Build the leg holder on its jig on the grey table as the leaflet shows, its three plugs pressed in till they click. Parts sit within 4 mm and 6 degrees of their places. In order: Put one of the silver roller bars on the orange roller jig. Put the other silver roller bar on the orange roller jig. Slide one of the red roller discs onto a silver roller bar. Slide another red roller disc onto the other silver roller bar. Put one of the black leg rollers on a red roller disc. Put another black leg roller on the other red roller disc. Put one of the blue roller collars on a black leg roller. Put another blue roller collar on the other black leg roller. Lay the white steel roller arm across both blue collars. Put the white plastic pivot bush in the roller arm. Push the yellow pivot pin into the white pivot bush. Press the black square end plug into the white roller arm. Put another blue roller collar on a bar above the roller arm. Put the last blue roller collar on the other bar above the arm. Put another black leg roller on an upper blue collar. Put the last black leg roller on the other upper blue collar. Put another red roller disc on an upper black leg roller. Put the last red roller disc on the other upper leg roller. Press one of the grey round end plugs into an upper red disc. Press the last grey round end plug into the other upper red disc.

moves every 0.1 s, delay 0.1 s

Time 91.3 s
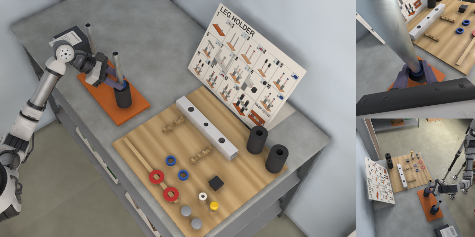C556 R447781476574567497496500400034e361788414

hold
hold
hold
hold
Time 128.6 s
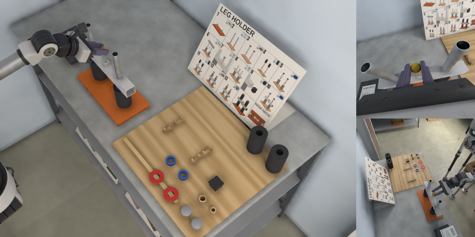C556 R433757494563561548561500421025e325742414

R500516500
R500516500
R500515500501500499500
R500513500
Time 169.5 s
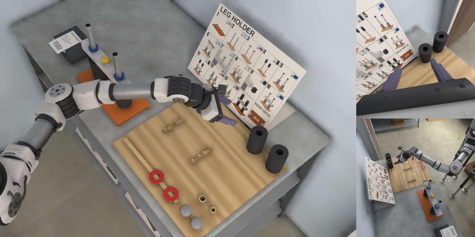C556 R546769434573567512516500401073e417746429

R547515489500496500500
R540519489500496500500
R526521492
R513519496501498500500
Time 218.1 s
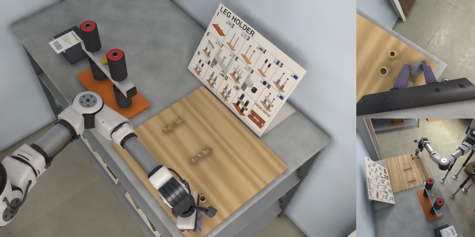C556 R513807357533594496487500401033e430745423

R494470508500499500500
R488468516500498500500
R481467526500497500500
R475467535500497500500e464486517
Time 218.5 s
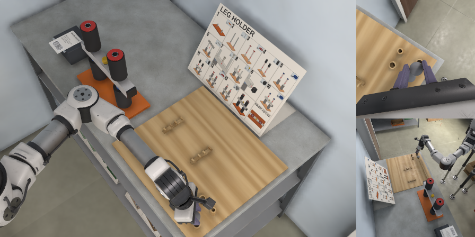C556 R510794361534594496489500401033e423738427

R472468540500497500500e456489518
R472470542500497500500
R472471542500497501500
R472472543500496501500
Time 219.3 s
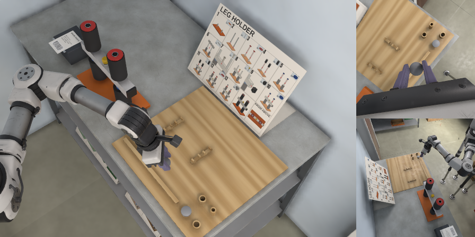C556 R486768397535594499499500400033e383729436

R472475545500497501500e463496497
R473475545500497500500e464498496
R473475545500497500500e467497495
R473475545501497500500e471493494
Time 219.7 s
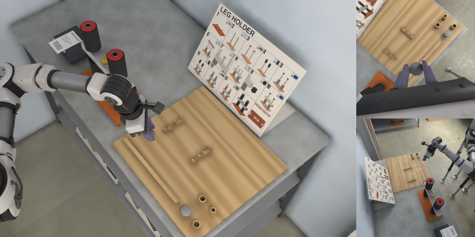C556 R474757416535594501504500400033e368727434

R473477546501497501500e473495494
R473477547500497500500e478497494
R473477547500497500500e480495494
R473478547500497500500
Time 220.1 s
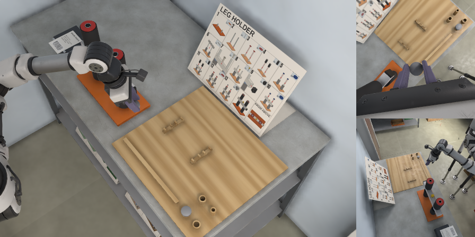C556 R462748436534594502508500400033e357725432

R473479547500497500500
R473480548500497500500
R473480549501497501500
R474482548501497501500
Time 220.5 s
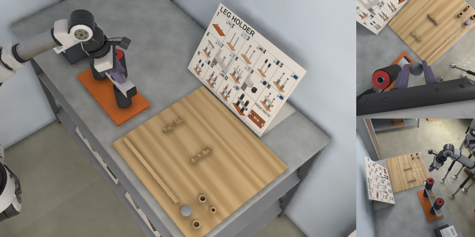C556 R450738456534594503512499401033e353722430

R474484549501497500500
R473485550500497500500
R473486550500497500500
R474488551501497500500
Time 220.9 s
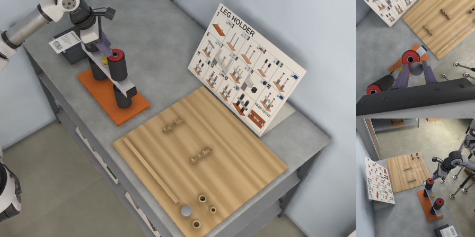C556 R439732477534594505516499401033e353718429

R473493552501497500500
R474497551501497500500
R476504549501497500500
R479510543501497500500
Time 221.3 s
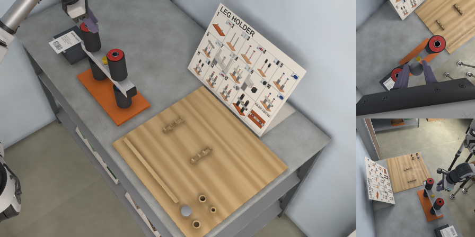C556 R427729498534594506520499402033e360714431

R485516530
R493517516501499501500
R498512507501499501500
hold
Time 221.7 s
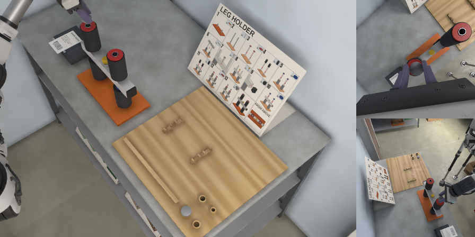C556 R422735509533594507522500402033e363715432

hold
hold
R499500500
R498500501
R497501502
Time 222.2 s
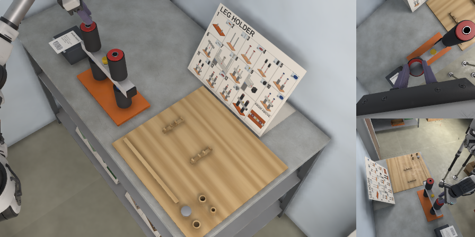C556 R421736510533594508522500403033e362715432

R499503501
R500506500
R500506500
R500505500
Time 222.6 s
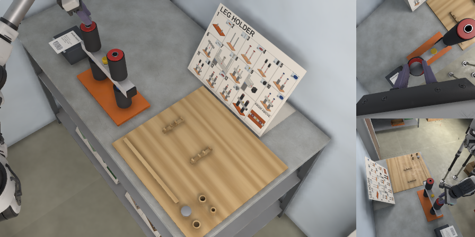C556 R421737510533594508522500403033e362717432

R500505500
R500506500
R500506501
R499504500
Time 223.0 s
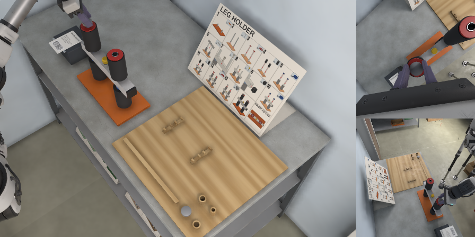C556 R421740510533594508522500403033e361718432

R500502500
R500501500
hold
hold
R500501500
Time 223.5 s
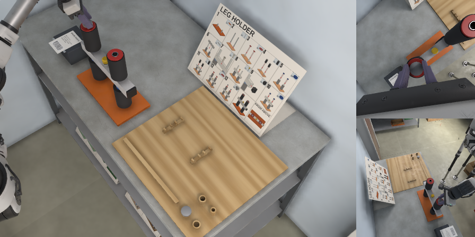C556 R421741510533594508522500403033e361718432

R500503500
R500505500
R500506500
R500507500
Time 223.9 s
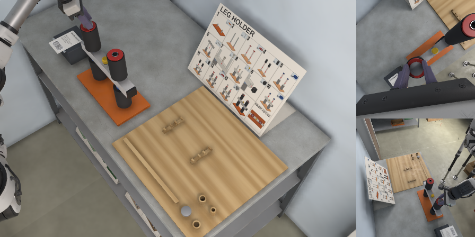C556 R421741510533594508522500403033e360719432

hold
hold
hold
R501501501
hold
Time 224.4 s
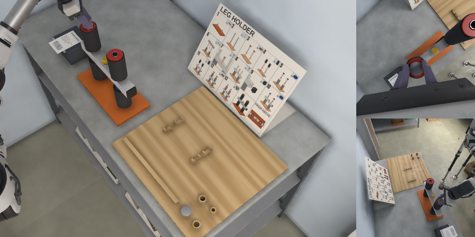C556 R421741510534594508523500403033e360719432

R501500500
R500498499
hold
hold
hold
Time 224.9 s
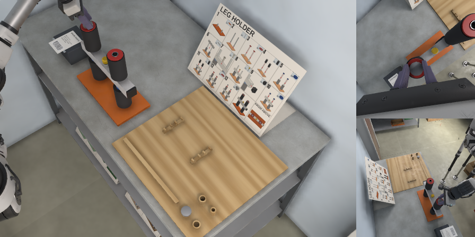C556 R421741510533594508522500403033e360719432

R500499500
R500500500500500500513
hold
hold
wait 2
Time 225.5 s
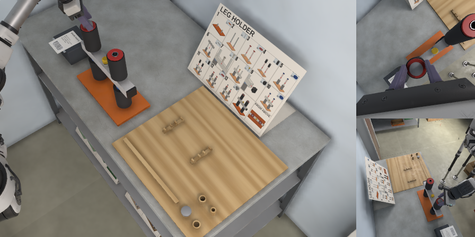C556 R421741510533594508523500403046e360719432

hold
hold
hold
R500501501
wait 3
R500489499
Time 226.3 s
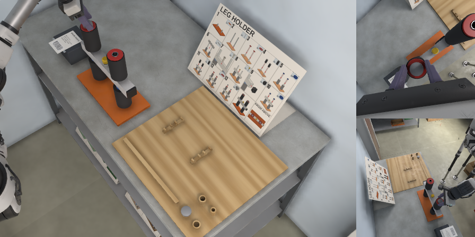C556 R421742510533594508522500403046e361719432

R501479496500501500500
R505476486
R509480475500502500500
R514487461500503500500
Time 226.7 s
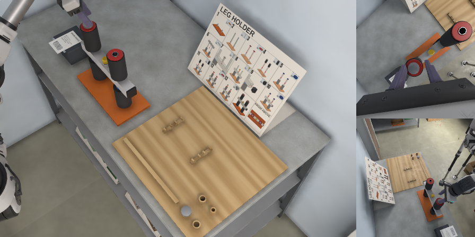C556 R423733504533594507521500402046e359715431

R520494451499503500500
R522501447499503500500
R523506447499504500503
R523510448499504500500
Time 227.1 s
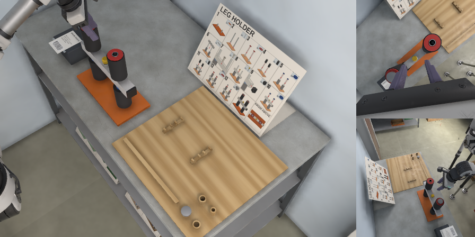C556 R432732483533594506516500401046e351718428

R525513449499503500500
R526515449499503500500
R526517450499504500500
R525519451500504500500e503513503
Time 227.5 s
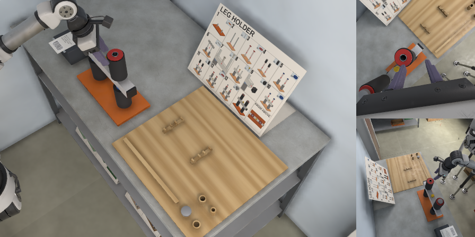C556 R443738462533594504511500401049e348721428

R526520452500503500500e506512504
R527521453499503500500
R527522453499504500500
R527523454499504500500
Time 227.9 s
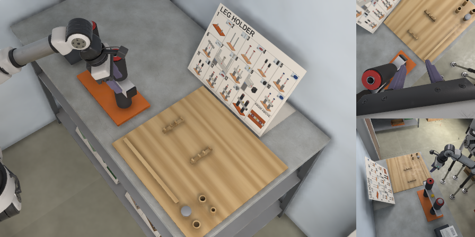C556 R454747442533594503507500400049e352725430

R527523454499503499500
R527524455500503499500
R528524456500503500500
R528524456499503500500
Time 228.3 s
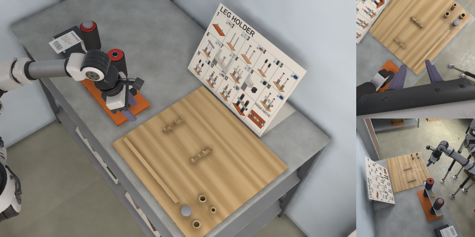C556 R466757422534594501502500400049e360727433

R528525457500503500500
R528525457500504500500e536509507
R529525457e539508506
R529526457499503499500
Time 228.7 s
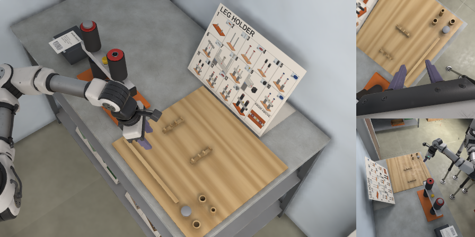C556 R478768404533594499498500400049e376730436

R529526457500503499500
R529526458500503500500
R529527459500503500500
R529528460500503500500
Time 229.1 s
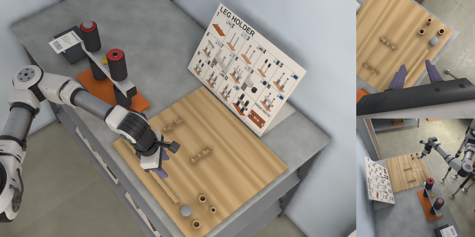C556 R491779386533594498493500400049e395732435

R528529460500503499500
R526531462500503499500
R523533466500503500500
R516531477500503500500
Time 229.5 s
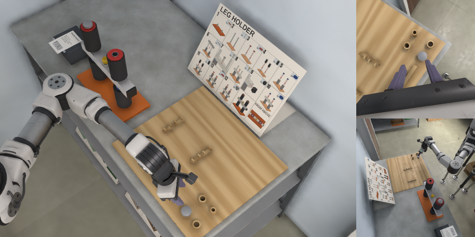C556 R502793370533594496489500401049e414738431

R509525487
R503514495e503513498
Re499508500
hold
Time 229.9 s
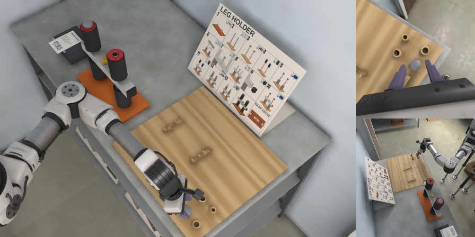C556 R504800366533594496488500401049e417743429

R500500501
hold
hold
R502507501
R504514502
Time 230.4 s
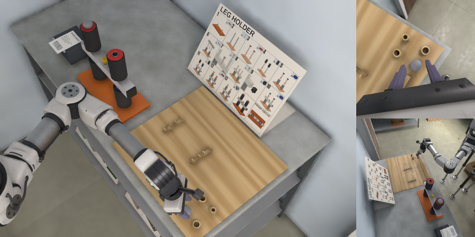C556 R504801367534594496488500401049e417743429

R504518501
R502517501
R500511500
hold
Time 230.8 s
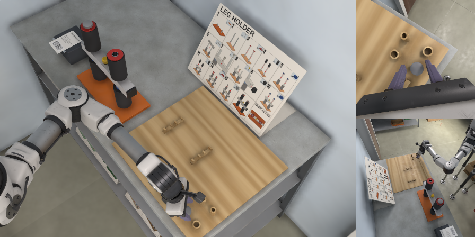C556 R505807367533594496488500401049e418746428

hold
R500500500500500499474
hold
hold
hold
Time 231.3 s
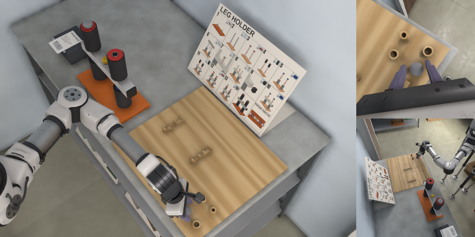C556 R505807367534594496488500401034e417747428

hold
hold
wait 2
R500489500
R499477501
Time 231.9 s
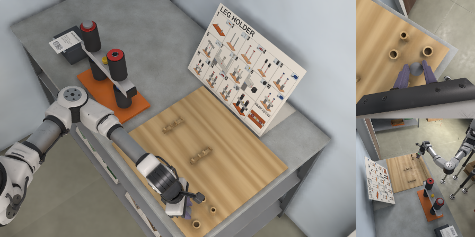C556 R505806367534594496488500401033e417746429

R496469508
R492467516
R487466528499499501500
R482467537
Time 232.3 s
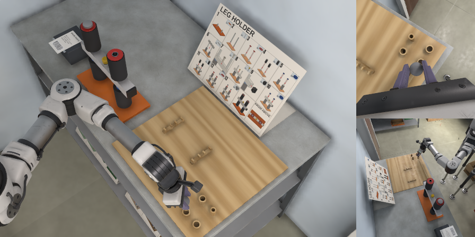C556 R502792374534594496488500401033e411738432

R479468543500499500500
R478469544
R478470544500499500500
R478470544
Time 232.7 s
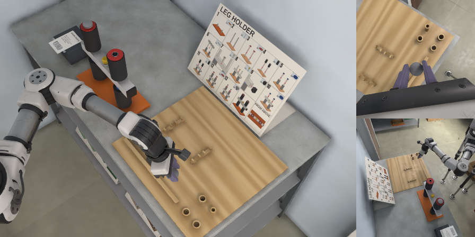C556 R493778392535594496489500401033e393732436

R477470544500499501500
R477470544500498501500
R478470544
R478469544500499500500
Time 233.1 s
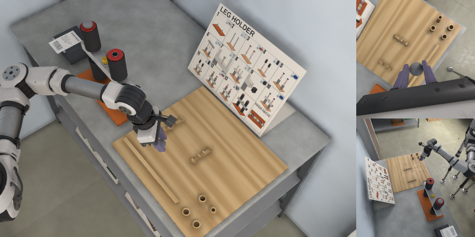C556 R483765411534594497491499400033e378728436

R478469544e474494497
R478469544500499500500e478495497
R478470543
R477470543501499500500
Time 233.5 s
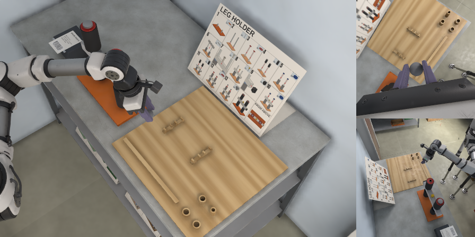C556 R473752430534594496492499400033e368725434

R477470544501499500500
R477470545
R477472545500498501500
R476474546
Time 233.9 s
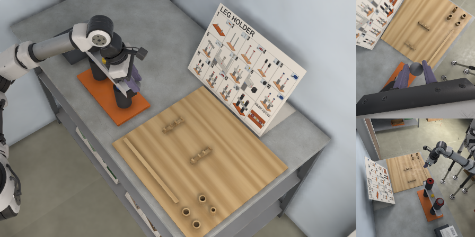C556 R463740449534594497494499400033e362720433

R476477547
R475481547500499500500
R477489544
R480498538501499500500
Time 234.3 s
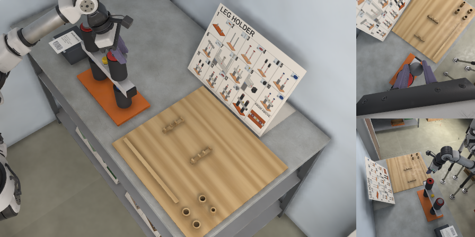C556 R453732468534594497495499400033e361716432

R487508526
R493514515501499500500
R498511506
hold
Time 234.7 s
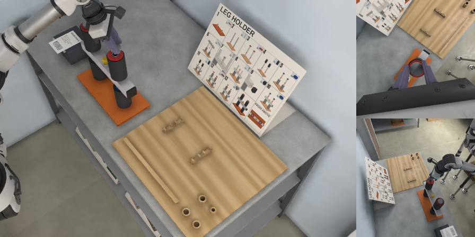C556 R449736476534594498496500400033e360718432

hold
hold
R499500500
R498500501
R497499501
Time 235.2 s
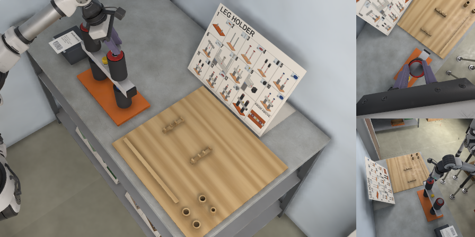C556 R449736476534594499496500400033e360718432

R496499501
R497501500
R499504500
R500506500
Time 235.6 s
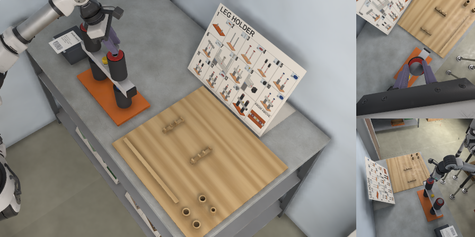C556 R447736476534594499496500400033e359719432

R500506500
R500506500
R500506500
R500506500
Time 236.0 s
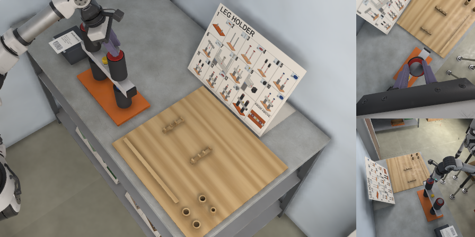C556 R447738476534594499496500400033e359720432

R500506500
R500504500
R500502500
hold
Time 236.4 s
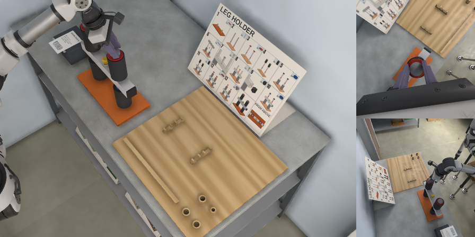C556 R448740476534594499496500400033e358721432

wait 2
R500501500
R500503500
R500505500
R500506500
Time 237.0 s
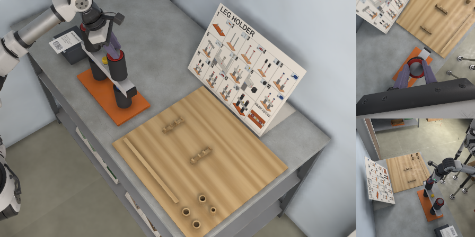C556 R448741476534594499496500400033e358722432

R500507500
hold
hold
hold
R500501501
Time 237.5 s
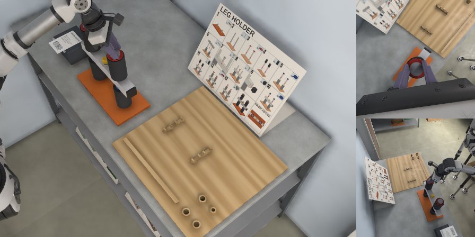C556 R447741476535594499496500400033e358722432

hold
R500499500
R500498499
hold
R500497500
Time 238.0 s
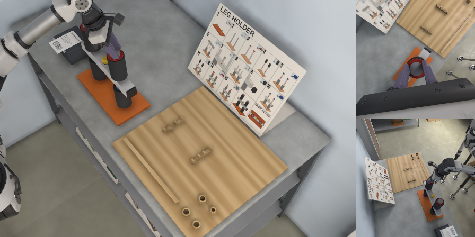C556 R447741476534594499496500400033e358721432

hold
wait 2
R500499499
R500501499500500500513
R499501500
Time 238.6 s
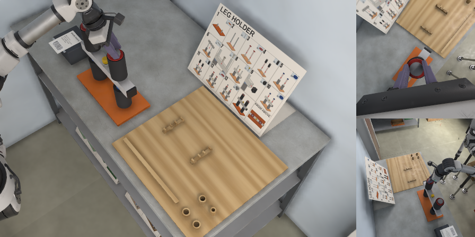C556 R448741476534594499496500400033e358721432

hold
hold
hold
hold
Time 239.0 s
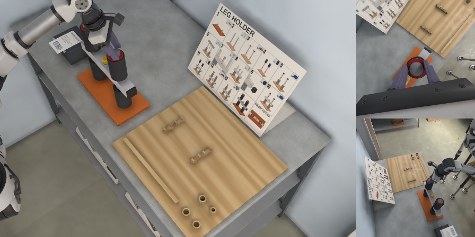C556 R447741476534594499496500400046e358722432

hold
hold
R499492499
R498483496
R494480491
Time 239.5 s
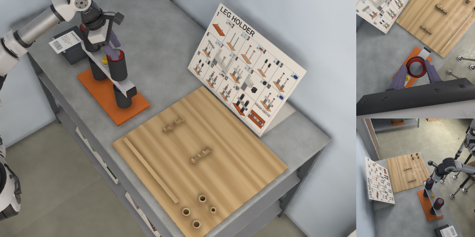C556 R447738475534594499496500400046e358720431

R488483485500500500534
R481486476
R476487469
R474486466
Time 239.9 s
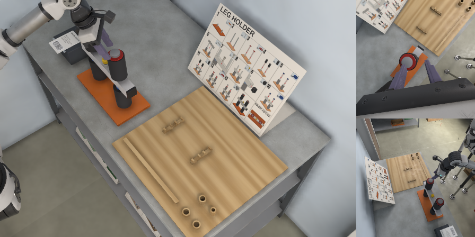C556 R440732466534594499496500400046e350718428

R475487466e469493484
R479490472e472487483
R485493479e479489486
R492496489
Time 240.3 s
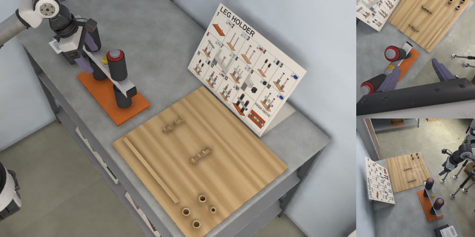C556 R431727454534594499496501400080e338714422

hold
hold
hold
hold
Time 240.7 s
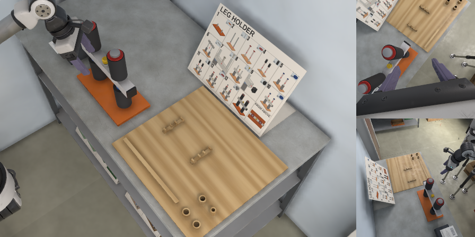C556 R430727453534594499496500400080e338714421

hold
hold
hold
hold
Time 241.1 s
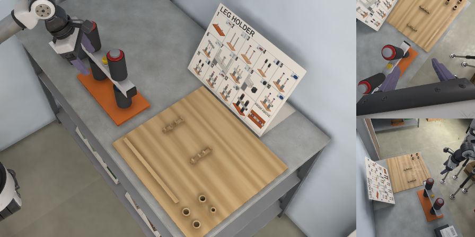C556 R430727453534594499496500400080e338714421

hold
hold
